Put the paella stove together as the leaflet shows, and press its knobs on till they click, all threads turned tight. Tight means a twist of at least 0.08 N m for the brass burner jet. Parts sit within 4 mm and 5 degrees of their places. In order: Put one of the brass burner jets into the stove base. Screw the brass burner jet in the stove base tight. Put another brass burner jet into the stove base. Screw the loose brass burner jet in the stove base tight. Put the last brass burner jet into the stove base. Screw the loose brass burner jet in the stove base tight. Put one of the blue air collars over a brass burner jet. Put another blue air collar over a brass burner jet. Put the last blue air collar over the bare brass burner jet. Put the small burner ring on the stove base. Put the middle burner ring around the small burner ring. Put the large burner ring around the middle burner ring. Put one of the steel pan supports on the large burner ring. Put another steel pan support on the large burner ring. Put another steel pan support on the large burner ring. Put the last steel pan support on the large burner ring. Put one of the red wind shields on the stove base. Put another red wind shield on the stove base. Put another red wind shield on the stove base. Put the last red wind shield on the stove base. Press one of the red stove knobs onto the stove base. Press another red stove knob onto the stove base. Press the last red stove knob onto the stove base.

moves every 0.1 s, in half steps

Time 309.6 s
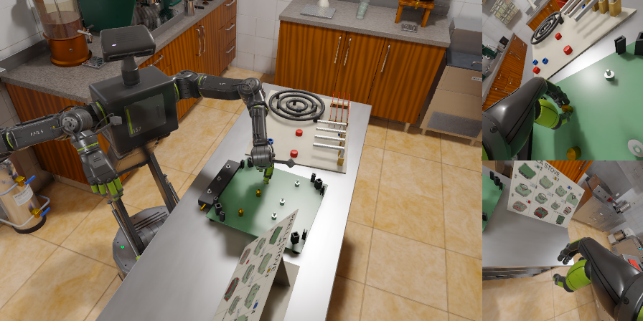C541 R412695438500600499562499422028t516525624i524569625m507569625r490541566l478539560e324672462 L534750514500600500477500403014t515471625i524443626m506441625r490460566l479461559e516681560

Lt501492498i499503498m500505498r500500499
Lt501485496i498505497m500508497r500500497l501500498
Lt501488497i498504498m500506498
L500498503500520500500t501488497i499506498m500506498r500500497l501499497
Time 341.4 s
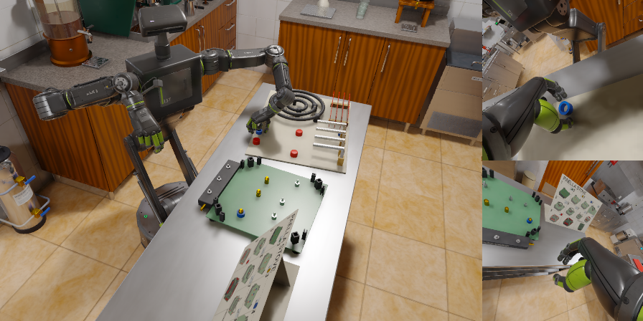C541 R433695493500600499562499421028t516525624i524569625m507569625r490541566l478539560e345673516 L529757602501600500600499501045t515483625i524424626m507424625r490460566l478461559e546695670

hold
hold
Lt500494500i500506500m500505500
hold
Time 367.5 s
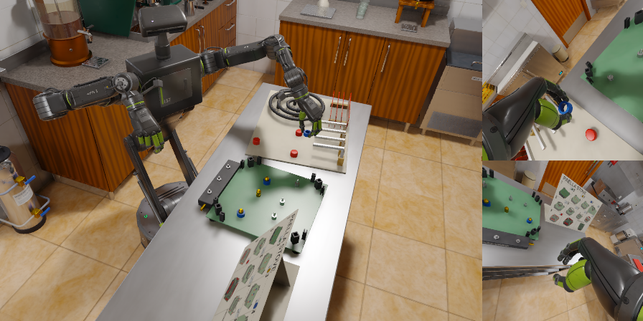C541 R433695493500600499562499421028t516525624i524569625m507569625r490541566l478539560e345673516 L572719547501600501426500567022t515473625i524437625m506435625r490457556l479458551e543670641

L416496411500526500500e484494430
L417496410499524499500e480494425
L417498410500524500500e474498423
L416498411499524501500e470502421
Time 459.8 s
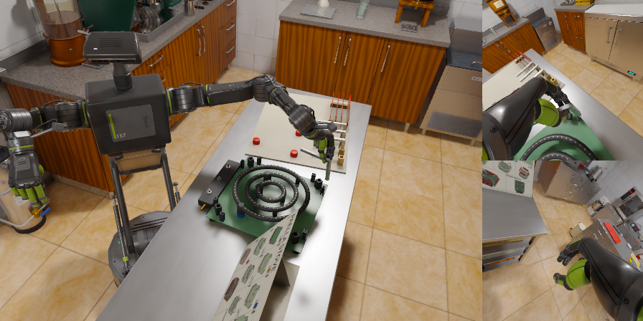C541 R364695432500600499531499405024t515528625i523566625m506566625r490540566l478539559e289673482 L582714500520595474432494427007t515465624i524444625m507443626r490457556l478458551e528679565

L440494395494534503500e493482452
L438496397494534503500e492484451
L440496395494532503500
L441496397497530503500
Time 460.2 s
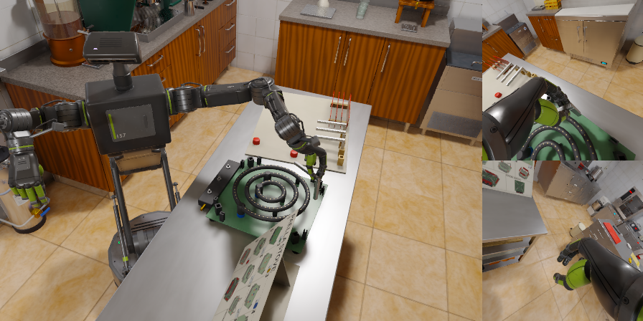C541 R364695432500600499531499405024t515528625i523566625m506566625r490540566l478539559e289673482 L569714477511594468417491445006t515465624i524444625m507443626r490457556l478458551e526676554

L441498397497528503500
L440502398497526503500
L444510405496524502500e476494433
L450520416496520502500e476498441
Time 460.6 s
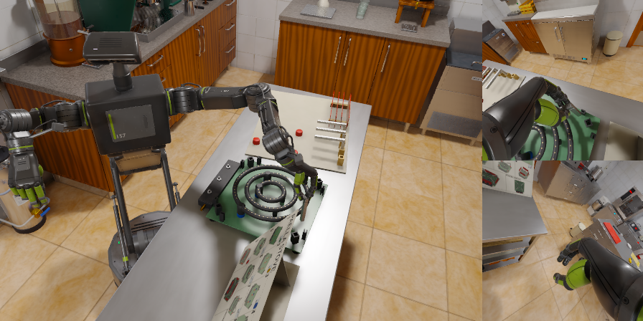C541 R364695431500600499531499405024t515528625i523566625m506566625r490540566l478539559e289673482 L557716454503594465408489462006t515465624i524444625m507443626r490457556l478458551e522674539

L468530447499512501500
L484532476t505477491m498512494
L496520496
L499506501
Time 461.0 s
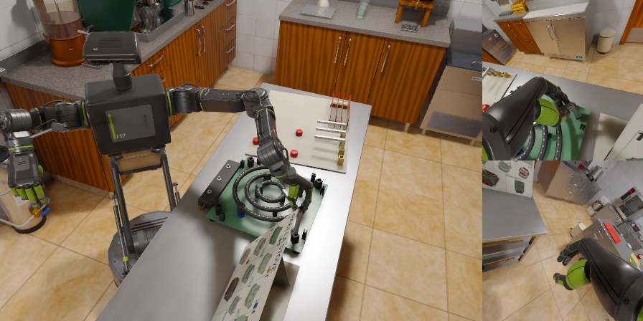C541 R364695431500600499531499405024t515528625i523566625m506566625r490540566l478539559e288673482 L554722449501593464407488465006t515465624i524444625m505443625r490457556l478458551e519676534

hold
hold
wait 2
L500496503
L502496504
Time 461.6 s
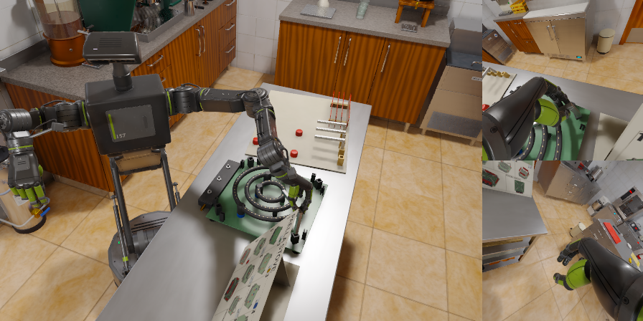C541 R364695431500600499531499405024t515528625i523566625m506566625r490540566l478539559e288673482 L554722449501593464407488466006t515465624i524444625m505443625r490457556l478458551e520676534

hold
hold
hold
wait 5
L499500501
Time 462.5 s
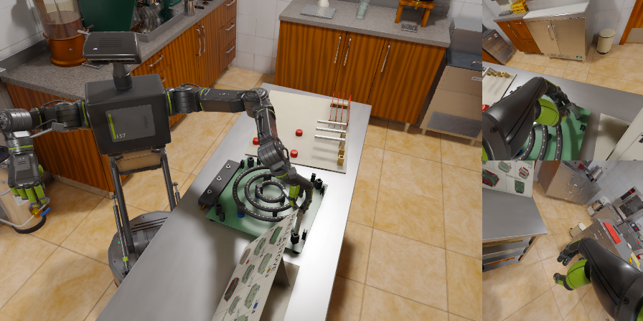C541 R364695432500600499531499405024t515528625i523566625m506566625r490540566l478539559e288673482 L554722449501593464407488466006t515465624i524444625m505443625r490457556l478458551e520676534

L499504501503500500500
L499506501504500501500t503477491
L499508501504498501500
L500508503
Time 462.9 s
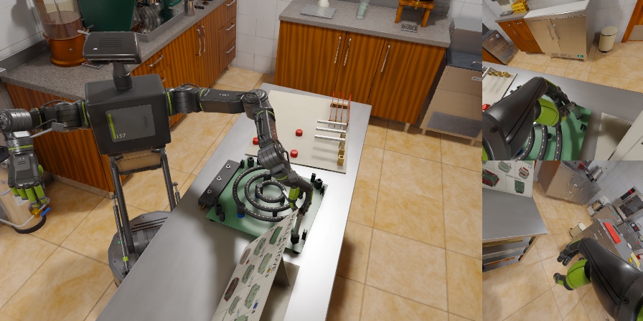C541 R364695431500600499531499405024t515528625i523566625m506566625r490540566l478539559e288673482 L554724449501594467407488465006t515465624i524444625m505443625r490457556l478458551e519677532

L499506504
L502502507
L502500510
L503498511
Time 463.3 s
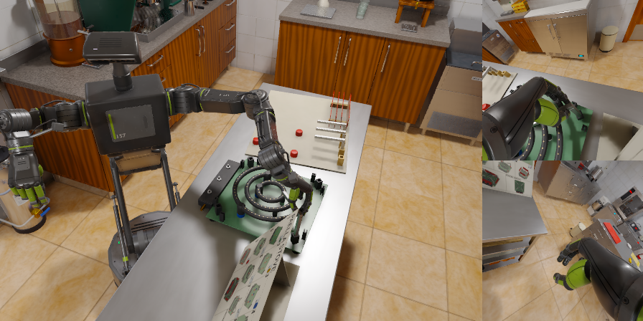C541 R364695432500600499531499405024t515528625i523566625m506566625r490540566l478539559e288673482 L555725450501594467407488464006t515465624i524444625m505443625r490457556l478458551e520677533

L500498508501500499500
L499498501506500497500
L496500496508500497500
L494502492510500496500
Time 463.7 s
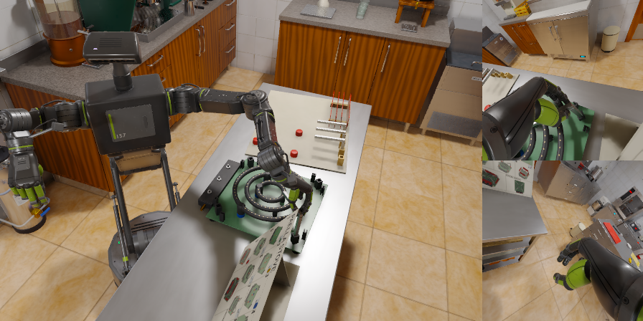C541 R364695432500600499531499405024t515528625i523566625m506566625r490540566l478539559e288673482 L554726450503596471407491464006t515465624i524444625m505443625r490457556l478458551e519677531

L494502492510500496500
L493500490510500496500
L494500492510500496500
L494502492508500494500
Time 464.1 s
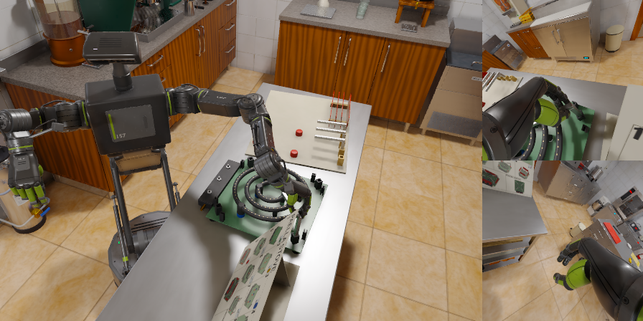C541 R364695431500600499531499405024t515528625i523566625m506566625r490540566l478539559e288673482 L554727447506597478407497464006t515465624i524444625m505443625r490457556l478458551e516677526

L494502492507500496500
L494504494507500496500
L496506496506500497500
L497508500
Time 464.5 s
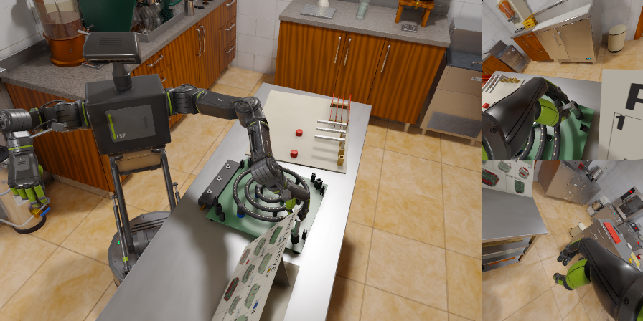C541 R364695431500600499531499405024t515528625i523566625m506566625r490540566l478539559e288673482 L553729446508598482407501464006t515465624i524444625m505443625r490457556l478458551e513678522

L499508501
L500508503
L500508503
L500508503
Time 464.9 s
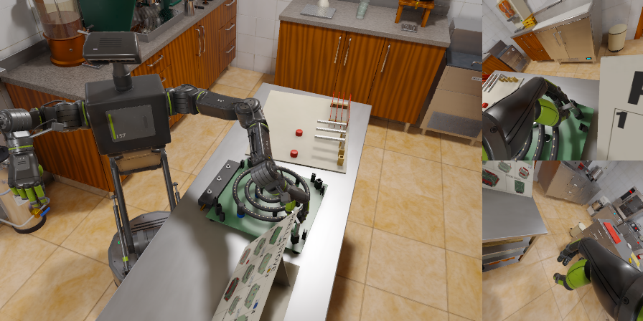C541 R364695432500600499531499405024t515528625i523566625m506566625r490540566l478539559e288673483 L553731446508598482407501464006t515465624i524444625m505443625r490457556l478458551e513679521

L499508501
L497508503
L497508503
L500508503t503477491i496513495
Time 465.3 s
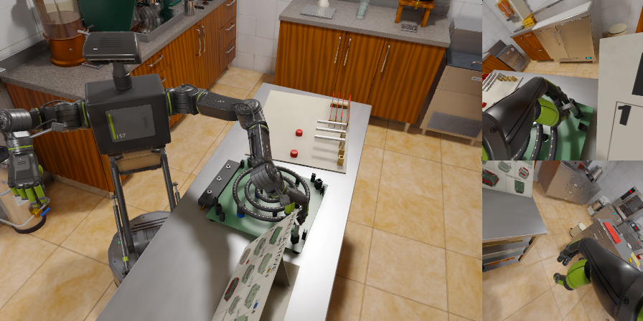C541 R364695432500600499531499405024t515528625i523566625m506566625r490540566l478539559e288673483 L553734446508598482407501464006t515465624i524444625m505443625r490457556l478458551e513680522

L500508503
L500508503e497500494
L500510503e496498493
L499496501e498506496
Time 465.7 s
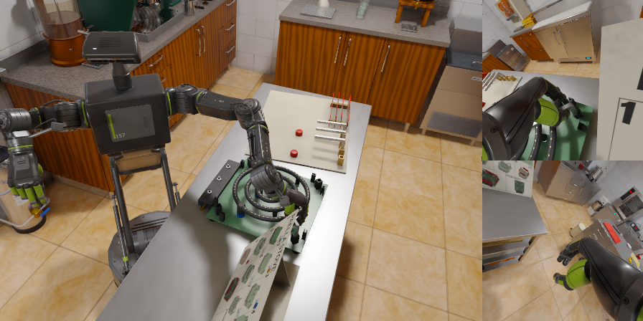C541 R363695432500600499531499405024t515528625i523566625m506566625r490540566l478539559e288673482 L553734446509598482407501464006t514465624i522444626m505444625r490457556l478458551e513680521

Le500508497
hold
hold
hold
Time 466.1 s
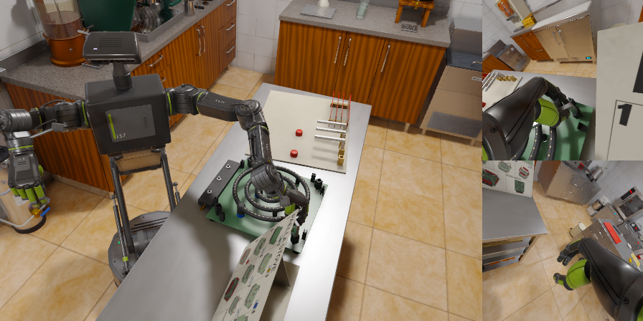C541 R364695431500600499531499405024t515528625i523566625m506566625r490540566l478539559e288673482 L553734446508598482407501464006t515465624i522444626m505444625r490457556l478458551e514681521

hold
Lt501485495i499509497m500507497
L500496503t500496499i500502499m500502499
Lt500502500i500499500m500499500
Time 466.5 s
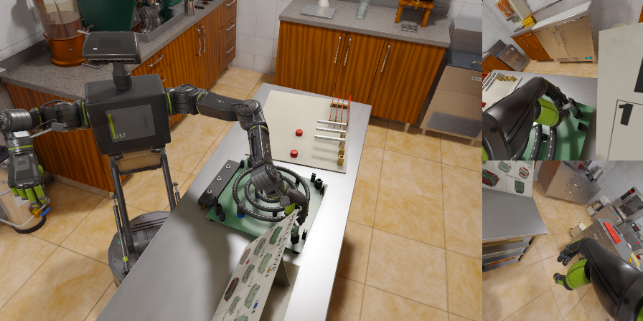C541 R364695431500600499531499405024t515528625i523566625m506566625r490540566l478539559e288673483 L553734446508598482407501464008t514466625i522443626m505443626r490457556l478458551e514681521

Lt500503500i499496500m500496500
Lt500506500i500492500m500493500r500501501l500500501
Lt501510500i500489500m500489500r500502504l500501504
Lt501506500i501492500m501492500l500501503
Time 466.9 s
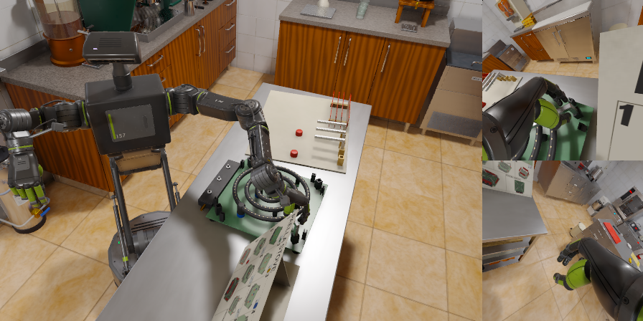C541 R364695432500600499531499405024t515528625i523566625m506566625r490540566l478539559e288673483 L553734446508598482407501464026t515474625i522434626m505434625r490459558l478459553e514681521

Li501496500r500501506l501502505
Lr500501505l500500503
L499484501i501500500r500501504l500500503
L499466501l500500502
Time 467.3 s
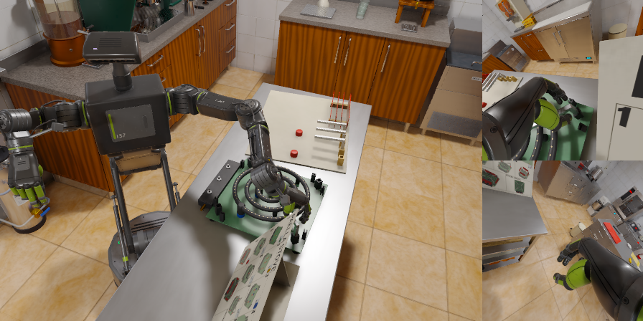C541 R364695431500600499531499405024t515528625i523566625m506566625r490540566l478539559e288673483 L553732446508598482407501464029t515475624i523432626m506431625r490460564l478460557e513681521

L499450501r500500502l501501503
L497440503
L499444501
L500458503
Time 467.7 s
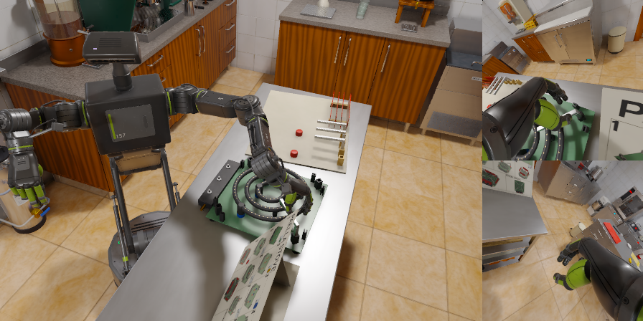C541 R364695432500600499531499405024t515528625i523566625m506566625r490540566l478539559e288673483 L553721446508598482407501464029t515475624i524432626m506431625r490460566l479461560e512676521

L500474503
hold
hold
hold
B499501500
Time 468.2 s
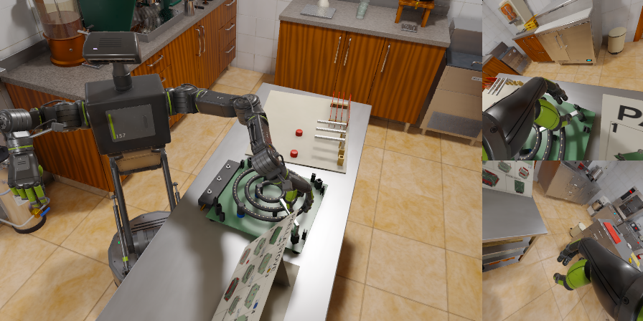C541 R364695431500600499531499405024t515528625i523566625m506566625r490540566l478539559e288673483 L553719446508598482407501464029t515475624i524432626m506431625r490460566l479461560e512675521

B493506500
B484513500
B474522500
B466529500
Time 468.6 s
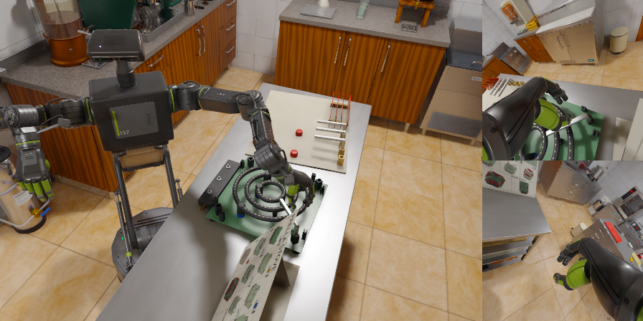C541 R367695441500600499531499405024t515528625i523566625m506566625r490540566l478539559e291673490 L556719455509598483407502464029t515475624i524432626m506431625r490460566l479461560e515675530

B459534500
B454538501
B451541501
B451541500
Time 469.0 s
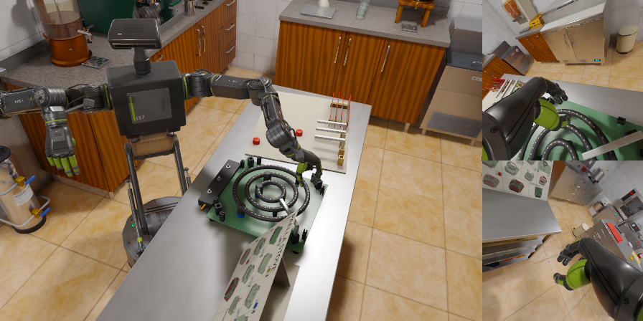C541 R377694466500600499532499405024t515528625i523566625m506566625r490540566l478539559e300673513 L566719481508598482407501463029t515475624i524432626m506431625r490460566l479461560e524675553

B451541500
B453539500
B458535500
B465530500
